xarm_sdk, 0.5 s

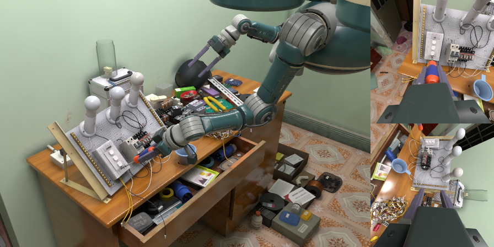R 439 96 431, 43 57 -69, 75 19 63, 42. L 347 456 278, 73 13 -67, 33 -93 17, 25. Camera -317 1025 909, 56 -65 -51, -75 -66 0
right.set_servo_cartesian([439.0, 96.2, 431.2, 137.8, -20.5, 121.8])
right.set_gripper_position(451)
left.set_servo_cartesian([347.1, 456.0, 277.8, 165.4, -46.2, 29.9])
left.set_gripper_position(268)

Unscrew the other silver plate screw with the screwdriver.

right.set_servo_cartesian([439.3, 96.2, 431.1, 137.8, -20.5, 121.8])
left.set_servo_cartesian([348.2, 453.8, 278.3, 222.2, -24.0, -54.2])
left.set_gripper_position(0)
